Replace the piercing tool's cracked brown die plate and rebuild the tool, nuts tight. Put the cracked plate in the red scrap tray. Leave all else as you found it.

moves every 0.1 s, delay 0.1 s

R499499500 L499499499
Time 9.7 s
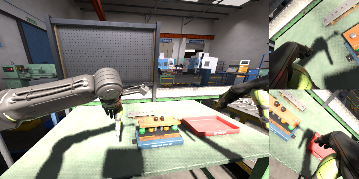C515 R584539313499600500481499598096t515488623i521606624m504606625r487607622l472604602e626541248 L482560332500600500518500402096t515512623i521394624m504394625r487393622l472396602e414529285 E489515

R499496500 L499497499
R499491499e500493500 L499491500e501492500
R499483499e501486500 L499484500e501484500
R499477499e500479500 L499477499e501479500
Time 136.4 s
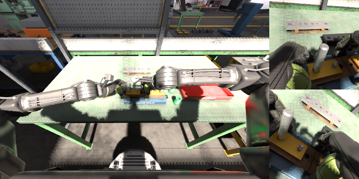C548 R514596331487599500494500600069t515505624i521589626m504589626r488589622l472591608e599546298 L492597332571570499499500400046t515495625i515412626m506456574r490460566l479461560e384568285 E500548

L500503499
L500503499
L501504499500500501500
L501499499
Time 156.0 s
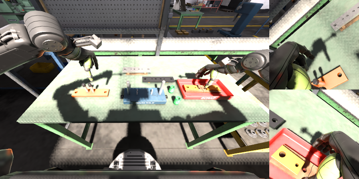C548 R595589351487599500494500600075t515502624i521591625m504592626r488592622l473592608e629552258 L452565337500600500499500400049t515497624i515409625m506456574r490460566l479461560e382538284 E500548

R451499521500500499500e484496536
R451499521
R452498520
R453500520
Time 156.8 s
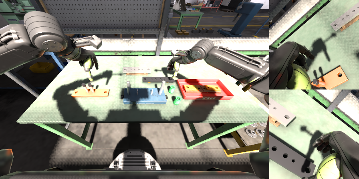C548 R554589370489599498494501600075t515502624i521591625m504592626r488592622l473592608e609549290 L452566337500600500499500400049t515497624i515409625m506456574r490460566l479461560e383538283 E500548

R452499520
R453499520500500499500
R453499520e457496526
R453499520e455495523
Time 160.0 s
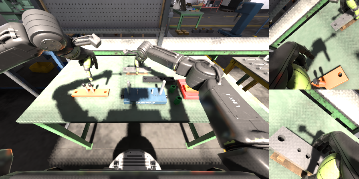C548 R504599394491600499493500600070t515505625i521589625m504590625r488590622l473588609e562553312 L452565337500600500499500400049t515497624i515409625m506456574r490460566l479461560e383537283 E500548

Rt500504500i500495500m500495500r500495500l499498500
Rl499498500
Rt500504500i500495500m500495500r500495500l499499499
Rt500504500i501500500m500495500r500495500l499502499
Rt500504500i500501500m500495500r500495500l499503498
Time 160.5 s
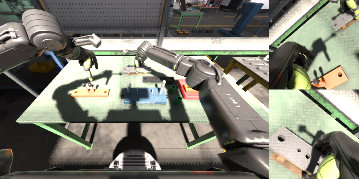C548 R504599394491600499493500600060t515509625i521585625m504584625r488584622l473583611e562553312 L452565336500600500499500400049t515497624i515409625m506456574r490460566l479461560e383537283 E500548

R501499498t500504500m500500499r500495500l499504498
Rt500504500m500501500r499500500l499508498
Rt500504500r500501500
Rt500504500
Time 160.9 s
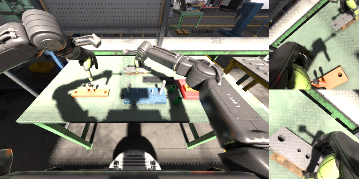C548 R504599393491600499493500600057t515514625i521587625m504585625r487583622l472588610e562553312 L452565336500600500499500400049t515497624i515409625m506456574r490460566l479461560e383537283 E500548

Rt500504500
Rt500512498i500492500m500496499r500498500
Rt502530492i500482498m500490498r500495500l500499500
Rt504546483i499473496m500485497r500493499l500498501
Rt504545482r500492499l500498501
Rt504547481i499472495m501483497l500497501
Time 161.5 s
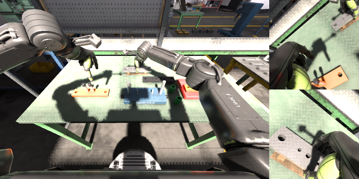C548 R504600393491600499493500600051t516518624i520585625m503584625r487583621l472589609e562553312 L452565337500600500499500400049t515497624i515409625m506456574r490460566l479461560e383537283 E500548

Ri500472495l500499500
hold
hold
R501494499
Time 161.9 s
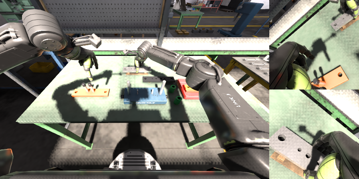C548 R504600393491600499493500600051t516518624i521584625m504584625r487583621l473584611e562553312 L452565337500600500499500400049t515497624i515409625m506456574r490460566l479461560e383537283 E500548

R501488499
R501476499
R501463496
R503454482
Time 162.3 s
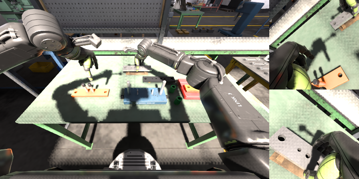C548 R504593392492600499493501600051t516518624i521585625m504584625r487583622l473584611e563549311 L452565336500600500499500400049t515497624i515409625m506456574r490460566l479461560e383537282 E500548

R505456469
R508464460e530482493
R509471455e531482491
R509473453e531485489
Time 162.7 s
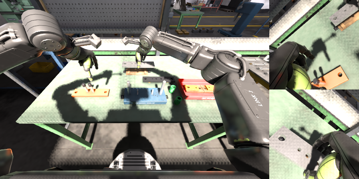C548 R507579377492600499493500600051t516518624i521585625m504584625r487583622l473584611e576542308 L452565336500600500499500400049t515497624i515409625m506456574r490460566l479461560e383537283 E500548

R509474452e527487489
R509474452e525486488
R509475452e522486488
R509478451e520487488
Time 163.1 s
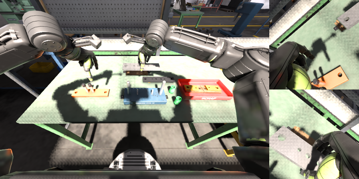C548 R510570356492600500493500600051t516518625i521585625m504584625r487583622l473584611e587536303 L452566336500600500499500400049t515497624i515409625m506456574r490460566l479461560e383537283 E500548

R509482450e519489488
R509488450e517492489
R508493452e515494490
R506502465e511498493
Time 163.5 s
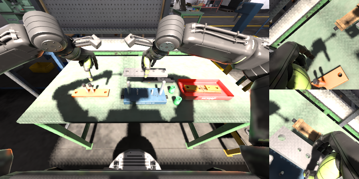C548 R513567335492600500493500600051t516518625i521585625m504584625r487583622l473584611e594533299 L452566336500600500499500400049t515497624i515409625m506456574r490460566l479461560e383538283 E500548

R504508480499499500500e506504497
R502506492e503504499
R500500498500500500500e501500500
R500496499e500498500
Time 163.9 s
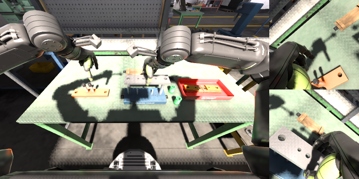C548 R514570330492600499493500600051t516518625i521584625m504584626r487582622l473585610e596534298 L452565337500600500499500400049t515497624i515409625m506456574r490460566l479461560e383537283 E500548

Re500499500
hold
hold
hold
R500497500
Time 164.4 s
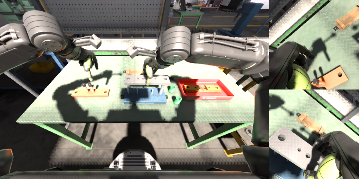C548 R514570330492600499493500600051t516518625i521584625m504584625r487582622l473585610e596534298 L452565337500600500499500400049t515497624i515409625m506456574r490460566l479461560e383537283 E500548

R500499500
R500501499500499499500
R501501498
R501500499
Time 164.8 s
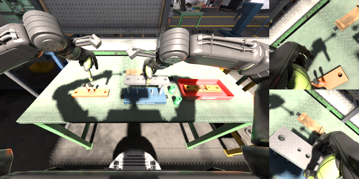C548 R514572330493600499492501600051t516518625i521584625m504584625r487582622l473585610e596535298 L452565337500600500499500400049t515497624i515409625m506456574r490460566l479461560e383537283 E500548

R501500499
R501501499t502547481r501492499
R500501499
R501501499
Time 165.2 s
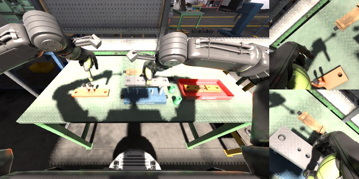C548 R514574331493600499492501600051t516518625i521584625m504583625r487582622l473585610e596536298 L452565337500600500499500400049t515497624i515409625m506456574r490460566l479461560e383537283 E500548

R501500499
R501498499
hold
hold
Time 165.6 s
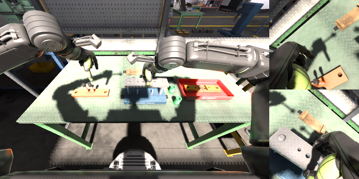C548 R514575331493600499492501600051t516517625i521584625m504583626r488582622l473585610e596537298 L452565337500600500499500400049t515497624i515409625m506456574r490460566l479461560e383537283 E500548

R501497499
R501499498
R501501498
R501502498
R501502499
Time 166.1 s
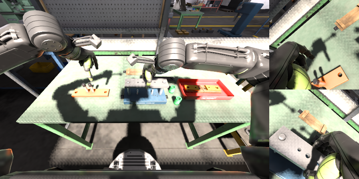C548 R514577330493600499492501600051t516518625i521584625m504583626r488582622l473586610e596538299 L452565337500600500499500400049t515497624i515409625m506456574r490460566l479461560e383537283 E500548

R500501499
R500501499
R501501498
R501501498
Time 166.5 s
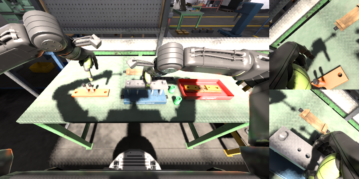C548 R514580330493600499492501600051t516518625i521584625m504583626r488582622l473586610e596539299 L452565337500600500499500400049t515497624i515409625m506456574r490460566l479461560e383537283 E500548

R500501499
R500502499
R501501499
R501501498e502499499
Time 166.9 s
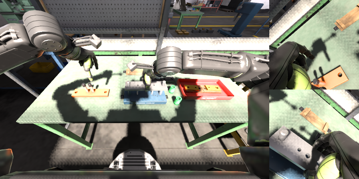C548 R514582330493600499492501600051t516518625i521584625m504583626r488582622l473586610e596540299 L452565337500600500499500400049t515497624i515409625m506456574r490460566l479461560e383537283 E500548

R501501498e500501500
R500501499e499502501
R500501499e501500500
R501501499e500502500
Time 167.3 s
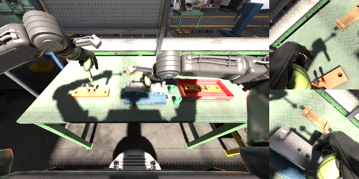C548 R514585330493600499492501600051t516518625i521584625m504583626r488582622l473586610e596541299 L452566337500600500499500400049t515497624i515409625m506456574r490460566l479461560e383538283 E500548

R501501498t501547481e501502500
R501501498e500501500
R500501499e501500500
R500502499e501501500
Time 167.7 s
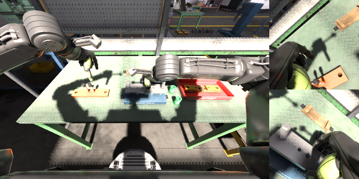C548 R514587330493600499492501600051t516518625i521584625m504584626r488582622l473586610e597543299 L452566337500600500499500400049t515497624i515409625m506456574r490460566l479461560e383538283 E500548

R501501499e501502500
R501501498e501502500
R501501498e501502500
R501502498e501502500
